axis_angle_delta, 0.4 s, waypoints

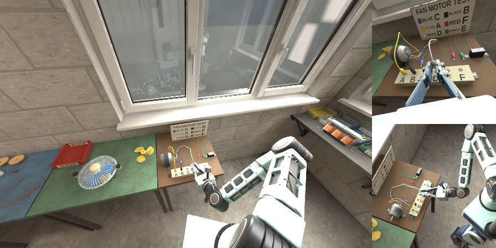R 404 175 832, 76 48 -45, 54 -84 3, 12. Base. Camera 1 151 1582, 72 14 -68, 19 -98 0

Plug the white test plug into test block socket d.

position: -0.1 0.1 -1.0; rotation: 0.70 -0.65 0.28 1.3; gripper: 0.0
base: 0.0 -0.1 0.0
